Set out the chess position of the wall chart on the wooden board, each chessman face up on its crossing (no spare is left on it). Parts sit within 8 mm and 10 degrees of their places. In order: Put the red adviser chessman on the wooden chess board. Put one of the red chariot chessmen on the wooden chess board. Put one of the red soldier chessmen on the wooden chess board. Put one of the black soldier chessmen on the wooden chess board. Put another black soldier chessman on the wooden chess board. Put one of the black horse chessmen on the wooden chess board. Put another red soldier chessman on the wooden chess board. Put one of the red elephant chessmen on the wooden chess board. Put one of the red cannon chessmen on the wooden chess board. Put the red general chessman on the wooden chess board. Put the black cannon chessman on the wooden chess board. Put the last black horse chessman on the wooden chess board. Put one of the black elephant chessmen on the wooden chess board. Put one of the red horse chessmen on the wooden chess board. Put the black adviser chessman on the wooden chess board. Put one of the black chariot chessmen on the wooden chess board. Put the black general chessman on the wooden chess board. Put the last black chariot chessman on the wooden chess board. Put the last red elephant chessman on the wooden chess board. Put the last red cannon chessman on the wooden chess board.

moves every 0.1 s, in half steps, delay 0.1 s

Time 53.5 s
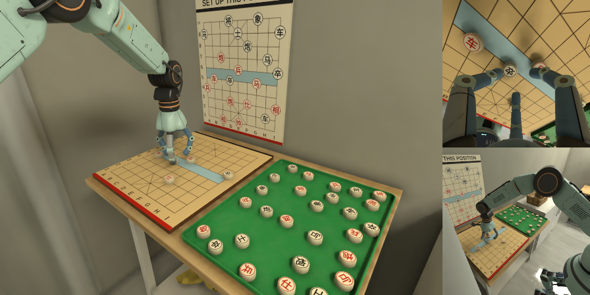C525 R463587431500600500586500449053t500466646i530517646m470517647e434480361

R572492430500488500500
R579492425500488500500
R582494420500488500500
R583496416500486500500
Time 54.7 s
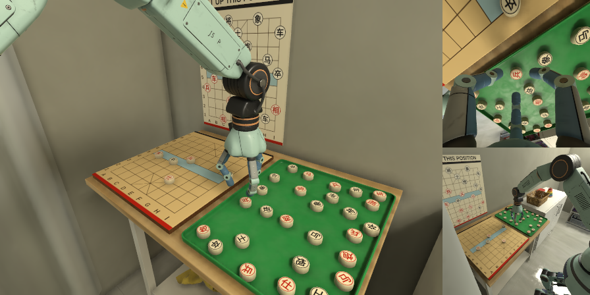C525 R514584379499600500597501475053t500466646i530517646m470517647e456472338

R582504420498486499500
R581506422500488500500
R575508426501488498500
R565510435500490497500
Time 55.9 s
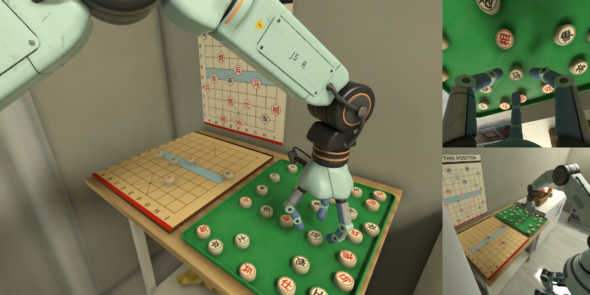C525 R545589348499600500600501493053t500466646i530517646m470517647e474482325

R500510500t500504500i496498500m504498500
R500520500498500499500
R500526500i496498500m504498500
R500524500t500504500i496498500m504498500
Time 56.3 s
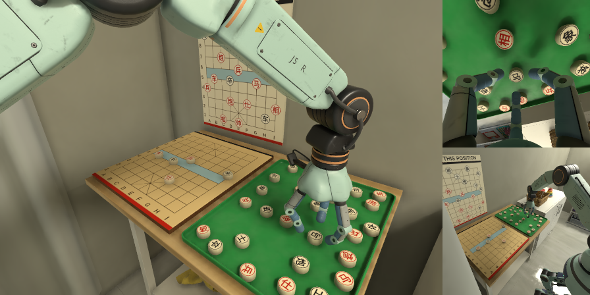C525 R545591348500600500600500493047t500469646i528516646m472516647e475483325

R498520499t500504500i496498500m504498500
R498512499i496498500m504498500
R500506500t500504500i496498500m504498500
Rt500504500i496498500m504498500
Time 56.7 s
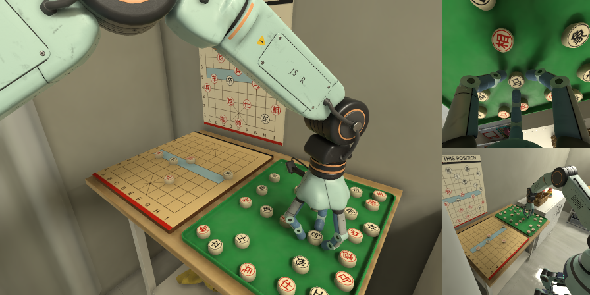C525 R545595348500600500600500493038t500473646i523514646m477514647e476485326

Ri496498500m504498500
Rt500504500i496497500m504497500
Rt500504500i496497500m504497500
Ri496497500m504497500
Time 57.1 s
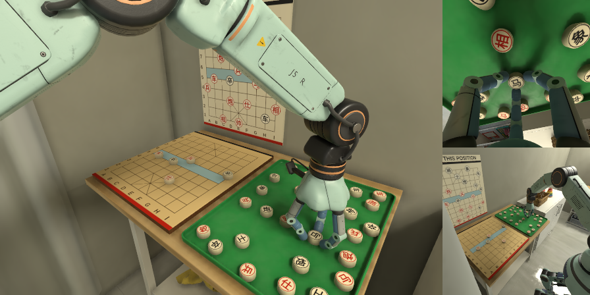C525 R545595348500600500600500493029t500477646i519511647m481511647e476485326

R500494500t500501499i497498498m504498498
R500486500t500503498i494497497m506497497
R500474500
R500468500i495498498
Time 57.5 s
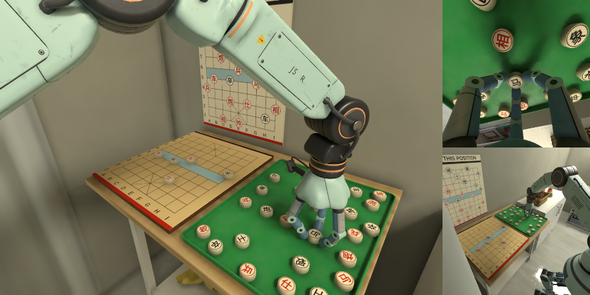C525 R545594348500600500600500493026t500478646i518510647m482510647e475484326

R500478500
hold
Rm505497498
hold
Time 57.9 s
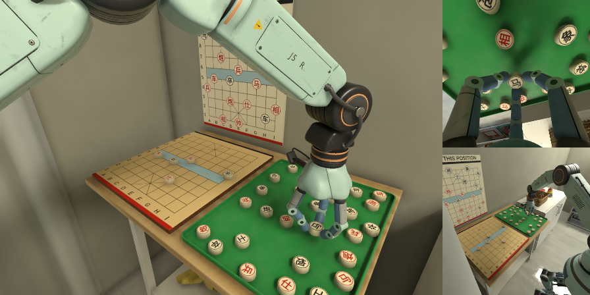C525 R545589348500600500600500493026t500478646i518510646m482510647e474482325

R499500502
R494494511500506500500
R487488523500514500500
R475486541500526500500
R464486558500536500500
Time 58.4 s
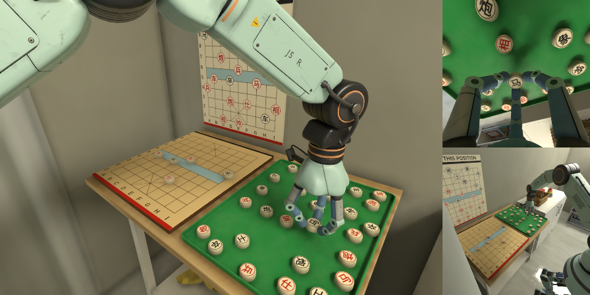C525 R544588350500600500599500488026t500478646i518510646m482510647e473481326

R453486578500544500500
R446490590502552501500
R442492597502558501500
R440494600500560500500
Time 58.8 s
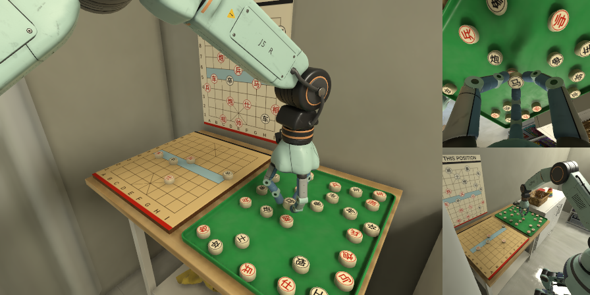C525 R534585366500600500590500457026t500478646i518510646m482510647e467479333

R437496604500562500500
R439498602502562501500
R440502603502562501500
R441506602500560500500
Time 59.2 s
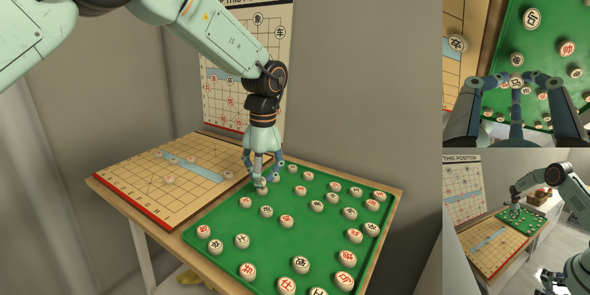C525 R521584389500600500561500421026t500478646i518510646m482510647e460480342

R440508600499560502500
R442508594502558501500
R450512581502550501500
R462512567500540500500
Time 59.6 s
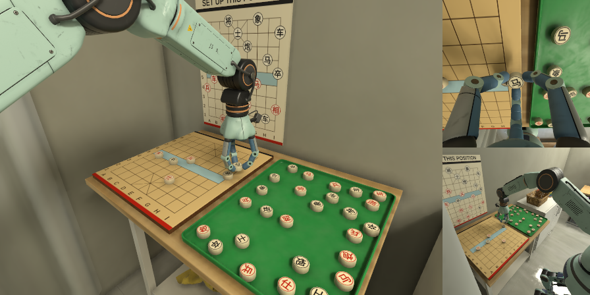C525 R508586410500600500521500402026t500478646i518510646m482510647e455486353

R471514549500530500500
R483516530500518500500
R493520512502508501500
R497524503
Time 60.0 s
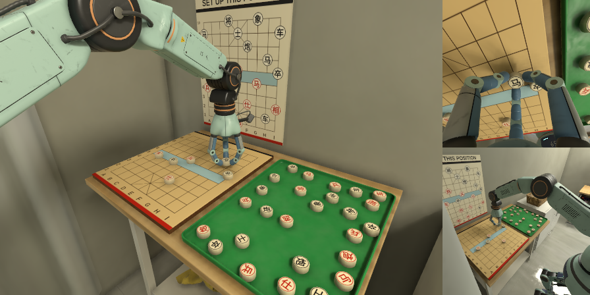C525 R502589422500600499498499400026t500478646i518510646m482510647e453492359

R500520500
R500514500501500498500
R500508500
hold
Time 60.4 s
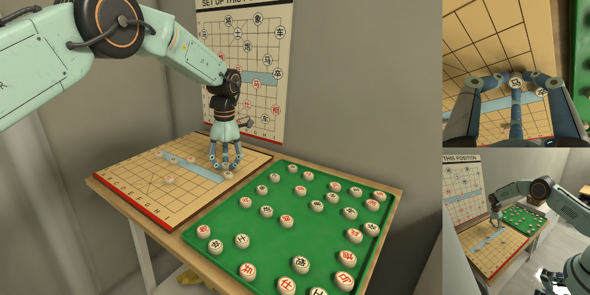C525 R501593422500600500497500400026t500478646i518510646m482510647e453494359

hold
R500502500t500502500i498498499m502499499
R500500500t500499500i500499500m501500500
Rt500498500i502501500m498501500
R500500500t500496500i504502500m496502500
R500496500t500489500i510507500m489506500
R500492500i511507500m489507500
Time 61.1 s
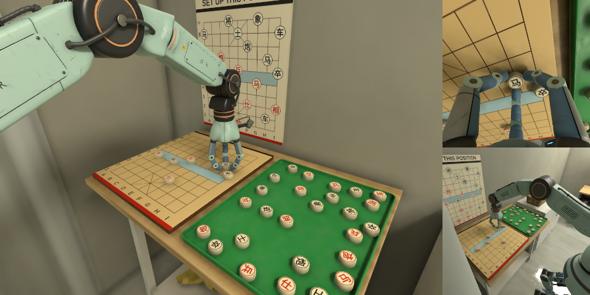C525 R501593422500600500497500400032t500475646i520511646m480511647e453494359

R500482500i508505500m492505500
R501474498
R504476488500498500500
R507482475500494500500
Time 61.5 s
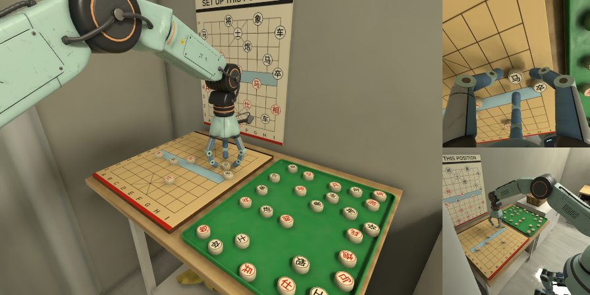C525 R502589422500600500497500400052t500466646i530517647m470517647e453492359

R512488456500490500500
R517488437500486500500
R522490418500482500500
R525490405499478502500
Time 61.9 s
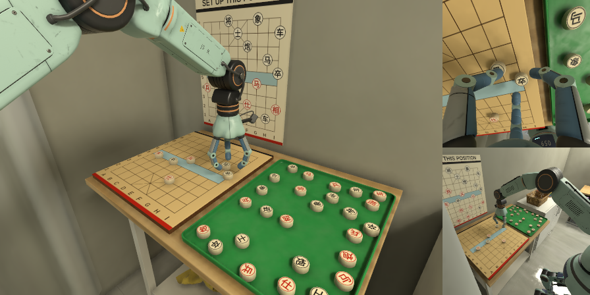C525 R505586411500600501506501400053t500466646i530517647m470517647e453485353

R526498400497478500500
R528506402498478499500
R525510412500480500500
R519510428500484500500
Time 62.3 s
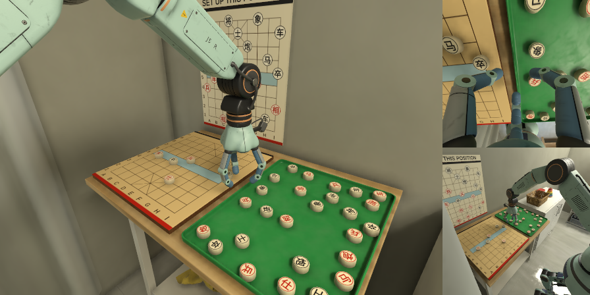C525 R510586389500600501523500403053t500466646i530517647m470517647e455475343

R514512447498488499500
R509512469497492500500
R504508485
hold
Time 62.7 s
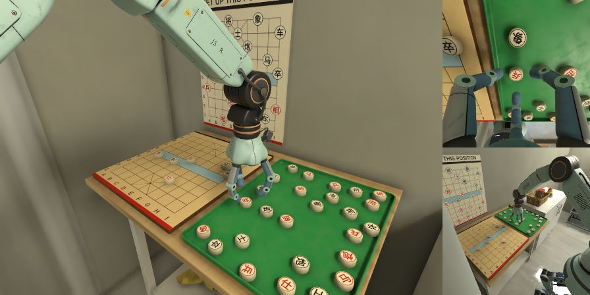C525 R513588379500600500531500405053t500466646i530517647m470517647e457473339

hold
hold
R497510503t500504500i496498500m505497500
R496520502
R497526500i496498500
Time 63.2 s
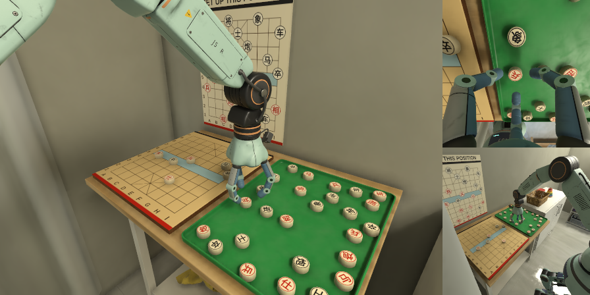C525 R513589379500600500531500405052t500466646i529517647m471517647e457473339

R499524502t500504501i496498500m505497500
R500518503t500504501i496498500m505497500
R500512500t500504500i496497500m505497500
R500506500t500506500i496497500m505497500
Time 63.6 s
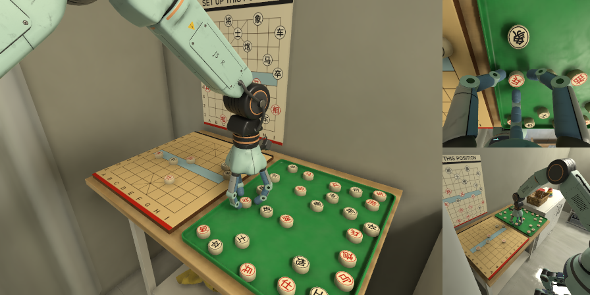C525 R512594380500600499531500405039t500472647i524514647m477513647e459476340

Rt500506500i496497500m505497500
Rt500505500i496498500m505497500
R500500500t500506500i496498500m505497500
Rt500502499i499500499m502499499
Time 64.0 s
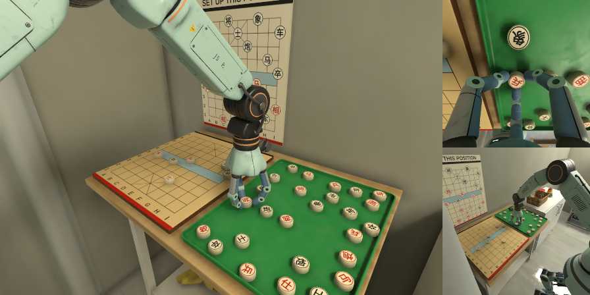C525 R512595380500600500531500405028t500478647i520511647m482510647e459476341

Rt500504498i495497498m506497497
R500494500t500505497i494496497m506496496
R500486500
R500474500i494497498
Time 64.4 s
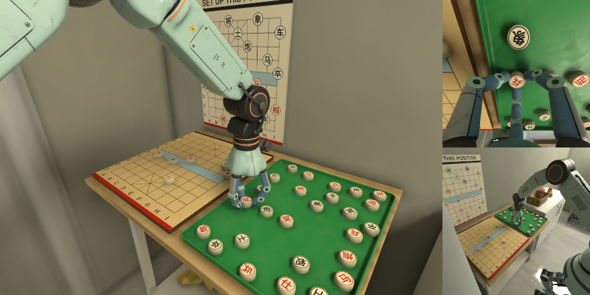C525 R512595380500600500531500405026t500479647i520511647m483510647e459476340

R500468500m505497498
R500476500
hold
hold
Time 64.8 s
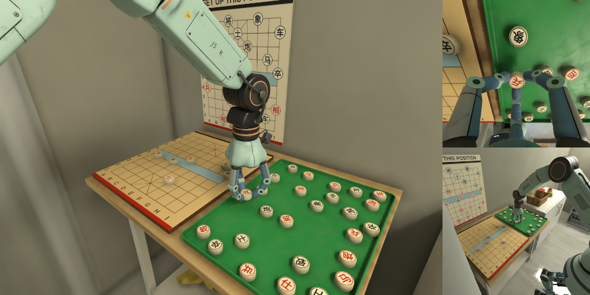C525 R512589380500600500531500405026t500479646i519511647m483510646e457473339

hold
R495494503500494500500
R490488510502486501500
R482486516502474501500
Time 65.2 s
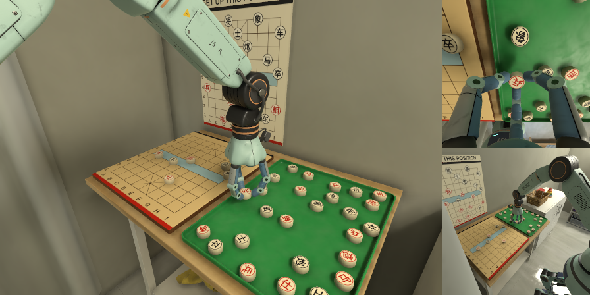C525 R512588380500600500534500406026t500479646i519511647m483510647e457473339

R471486523500464500500
R463488530501454498500
R457490535500444500500
R454492535500440500500
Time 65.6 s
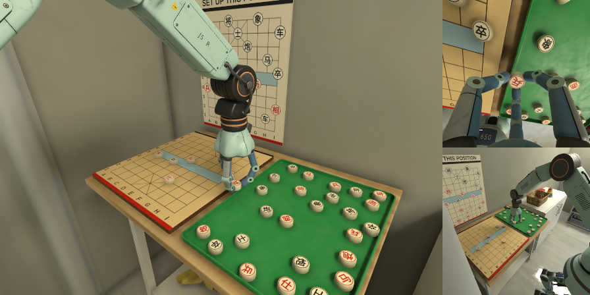C525 R505586386500600500560500420026t500479646i519511647m483510647e453471340

R452492541500438500500
R452496541500438500500
R450500540502438501500
R450500540502436501500
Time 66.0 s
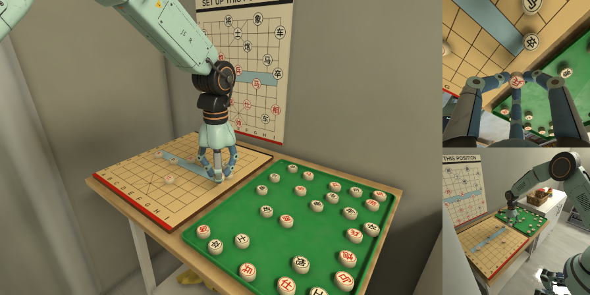C525 R495584394500600500590500456026t500479646i519511647m483510647e448469343

R451500538500436500500
R453500539500438500500
R452500541502438501500
R451500538502438501500
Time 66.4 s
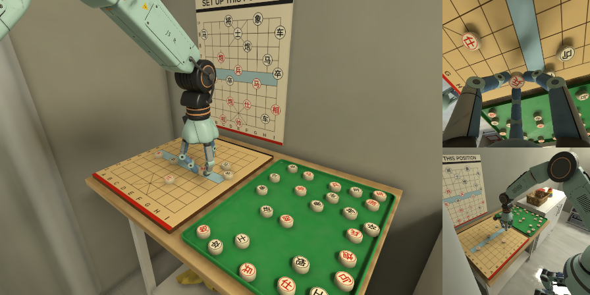C525 R484584403500600500600500503026t500479646i519511647m483510647e443469347

R451500538500438500500
R452500541500438500500
R452500541500438500500
R451500538502438501500
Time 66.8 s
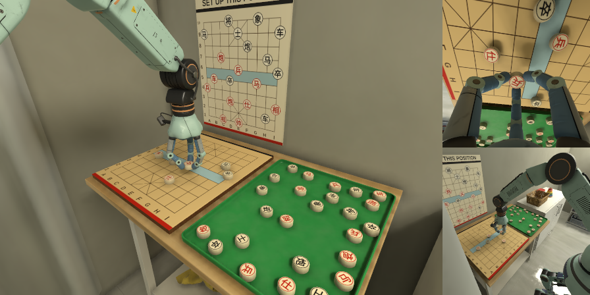C525 R473585412500600500587500549026t500479646i519511647m483510647e439470351

R450500540502436501500t500503499i494496497
R450500540500436500500
R453500539500438500500
R453500539502438501500
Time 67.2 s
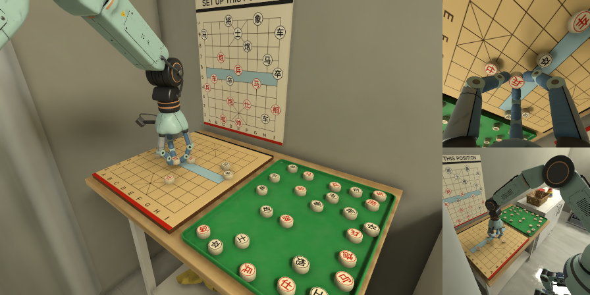C525 R462584421500600500554500584026t500479646i519511646m483510647e434472355

R451500538502438501500
R450500540500438500500i496497498
R452500541500438500500t500504499i495497498
R452500541500436500500
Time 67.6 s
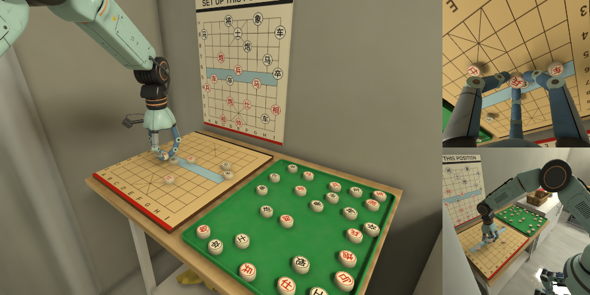C525 R452584429500600500510500599026t500479647i519511646m483510646e430475359

R451500538502436501500
R451502538503438500500
R451506538501438498500
R454508538500440500500
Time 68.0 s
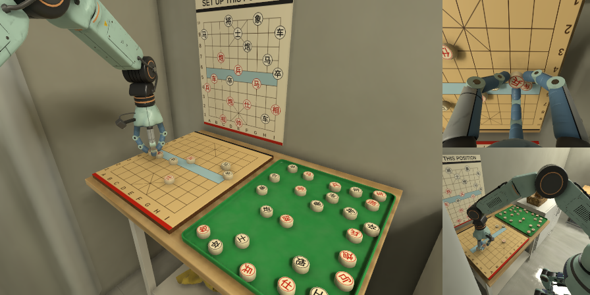C525 R441585438500600500463500593026t500479647i519511646m483510646e425479364

R457508537502444501500
R462510531502450501500
R466514526500456500500i496497498m504498498
R478514518500470500500t500503499
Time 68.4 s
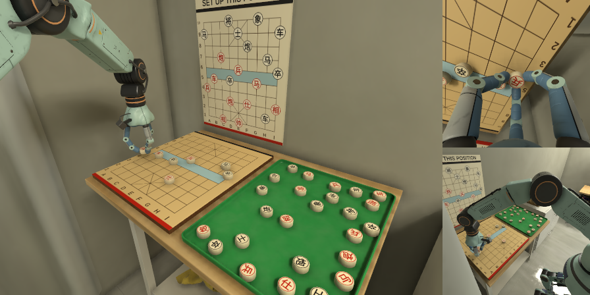C525 R432587446500600500429500570026t500479647i519511646m483510646e421484369

R487516510500482500500
R493518505
R499524502
R500522500
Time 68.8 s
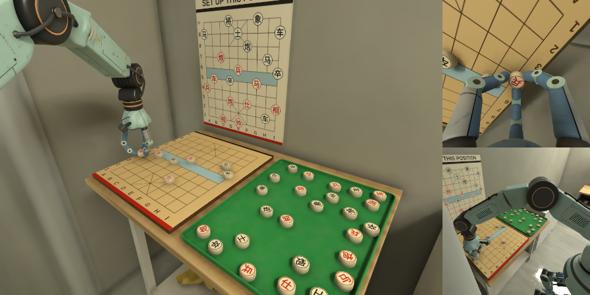C525 R429591448500600500421500561026t500479647i520510646m483510646e419488371

R500514500
R500506500
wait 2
Rt500502499i498499499m502499499
R500500500t500499500i500500501m500500501
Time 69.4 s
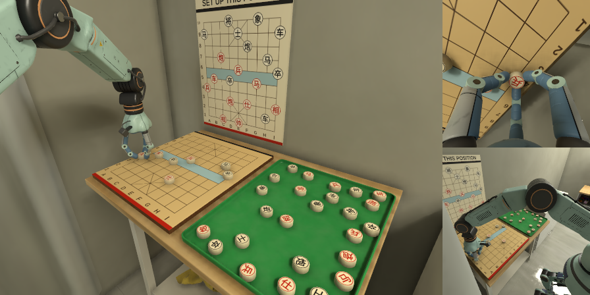C525 R430593448500600500421500561028t500478647i520511647m483510647e419490372

Rt500498500i502501500m498501500
R500500500t500496500i504502500m496502500
R500496500t500489500i509505500m490506500
R500490500t500488500i509506500m488507500
R500482500t500492500i506504500m491505500
R501474498
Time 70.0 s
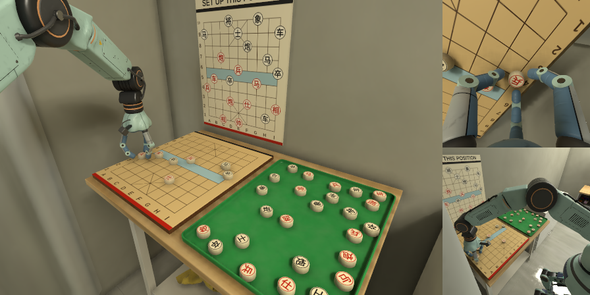C525 R430592448500600500421500561048t500467647i528516647m473516647e419489372

R508476493i501501500
R520484485
R537488470
R554488456500498500500
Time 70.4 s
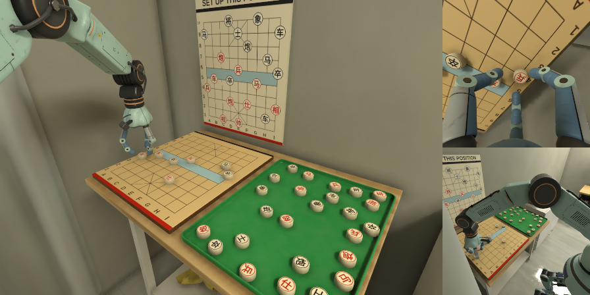C525 R432587445500600500421500561052t500466647i530517646m470517647e420486370

R569488443
R580490436
R585492430
R587494427
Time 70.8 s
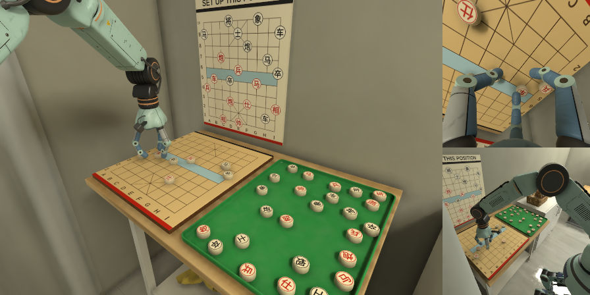C525 R448585432500600500421500561052t500466647i530517646m470517647e427477362

R590496426
R589500428
R590500426
R591500425
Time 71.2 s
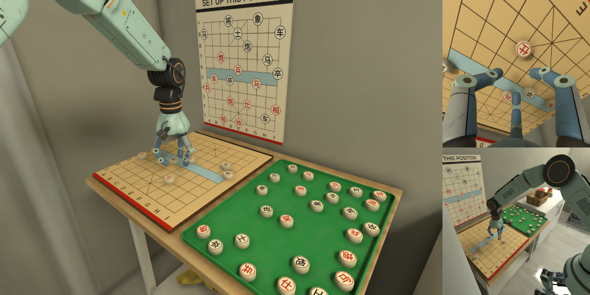C525 R468585416500600500420500561052t500466647i530517646m470517647e435472354

R589500428
R589500428498498499500
R589500428
R591500425
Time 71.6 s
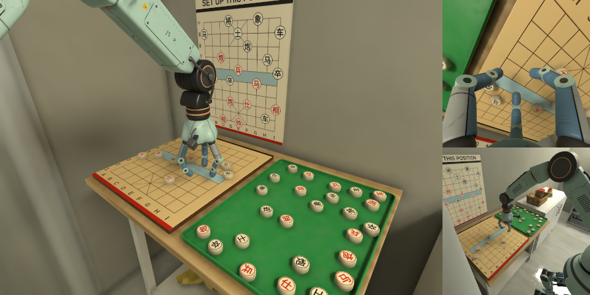C525 R487584400500600500420500560052t500466647i530517646m470517647e443469347

R589502425
R587502427
R590502426
R589504428501498498500
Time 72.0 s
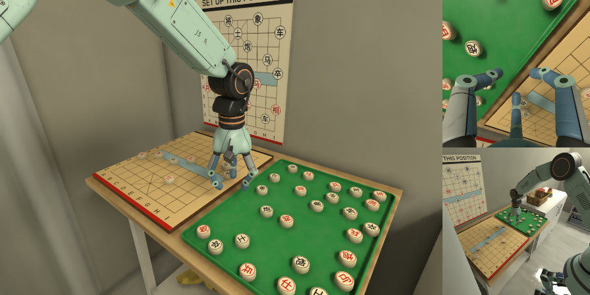C525 R507585383499600500420500560052t500466647i530517646m470517647e452470340

R585506430
R582508433
R572510442
R559512452
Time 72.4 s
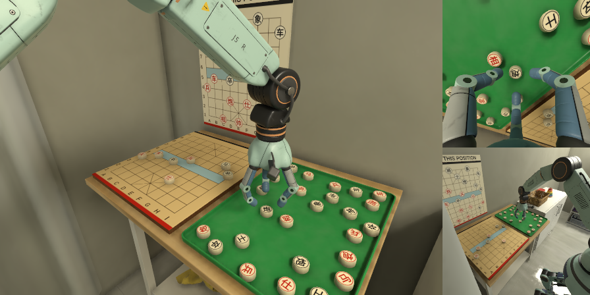C525 R525586368499600500419499559052t500466647i530517646m470517647e462473334

R542512464
R525512479
R512508492
hold
